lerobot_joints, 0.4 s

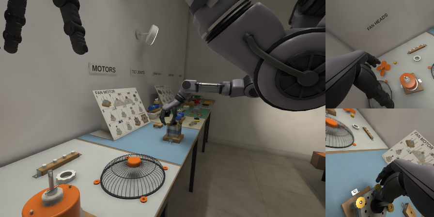R joints 8 38 79 54 -56 -28, 501 -507 105, 0 0 -100, 96 27 0, 22, tips 16 29 124, 22 66 126, 5 66 125, -11 40 66, -27 37 59. L joints 40 -20 98 -20 -101 -3, 603 157 394, 0 0 -100, -100 0 0, 96, tips 15 12 123, 26 -105 124, 5 -106 125, -16 -106 122, -40 -102 103. Torso joints 605. Base. Camera 406 342 360, 15 -97 -20, -99 -16 5
{"right_j1.pos": 8.1, "right_j2.pos": 38.3, "right_j3.pos": 79.0, "right_j4.pos": 54.2, "right_j5.pos": -55.9, "right_j6.pos": -27.8, "right_grip.pos": 23, "right_thumb_x.pos": 15.9, "right_thumb_y.pos": 29.2, "right_thumb_z.pos": 124.5, "right_index_x.pos": 22.1, "right_index_y.pos": 65.9, "right_index_z.pos": 125.6, "right_middle_x.pos": 5.0, "right_middle_y.pos": 66.1, "right_middle_z.pos": 125.4, "right_ring_x.pos": -11.3, "right_ring_y.pos": 39.9, "right_ring_z.pos": 66.0, "right_little_x.pos": -27.0, "right_little_y.pos": 37.2, "right_little_z.pos": 59.5, "left_j1.pos": 40.4, "left_j2.pos": -20.0, "left_j3.pos": 98.1, "left_j4.pos": -20.4, "left_j5.pos": -101.0, "left_j6.pos": -2.8, "left_grip.pos": 100, "left_thumb_x.pos": 15.0, "left_thumb_y.pos": 12.0, "left_thumb_z.pos": 123.1, "left_index_x.pos": 25.9, "left_index_y.pos": -105.4, "left_index_z.pos": 124.4, "left_middle_x.pos": 5.0, "left_middle_y.pos": -106.2, "left_middle_z.pos": 125.3, "left_ring_x.pos": -16.1, "left_ring_y.pos": -106.4, "left_ring_z.pos": 121.7, "left_little_x.pos": -39.7, "left_little_y.pos": -102.0, "left_little_z.pos": 103.2, "t1.pos": 604.9, "forward.pos": 0.0, "left.pos": 0.0, "turn_left.pos": 0.0}

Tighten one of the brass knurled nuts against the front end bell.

{"right_j1.pos": 8.1, "right_j2.pos": 38.4, "right_j3.pos": 79.0, "right_j4.pos": 54.4, "right_j5.pos": -55.8, "right_j6.pos": -27.9, "right_grip.pos": 0, "right_thumb_x.pos": 16.1, "right_thumb_y.pos": 45.9, "right_thumb_z.pos": 120.3, "right_index_x.pos": 21.2, "right_index_y.pos": 54.4, "right_index_z.pos": 123.5, "right_middle_x.pos": 5.0, "right_middle_y.pos": 55.7, "right_middle_z.pos": 123.2, "right_ring_x.pos": -11.5, "right_ring_y.pos": 39.9, "right_ring_z.pos": 65.5, "right_little_x.pos": -27.4, "right_little_y.pos": 38.0, "right_little_z.pos": 58.9, "left_j1.pos": 40.4, "left_j2.pos": -20.0, "left_j3.pos": 98.1, "left_j4.pos": -20.4, "left_j5.pos": -101.0, "left_j6.pos": -2.8, "left_grip.pos": 100, "left_thumb_x.pos": 15.0, "left_thumb_y.pos": 11.9, "left_thumb_z.pos": 123.1, "left_index_x.pos": 25.9, "left_index_y.pos": -105.4, "left_index_z.pos": 124.4, "left_middle_x.pos": 5.0, "left_middle_y.pos": -106.2, "left_middle_z.pos": 125.3, "left_ring_x.pos": -16.1, "left_ring_y.pos": -106.4, "left_ring_z.pos": 121.7, "left_little_x.pos": -39.7, "left_little_y.pos": -102.0, "left_little_z.pos": 103.2, "t1.pos": 604.9, "forward.pos": 0.0, "left.pos": -0.1, "turn_left.pos": 0.0}
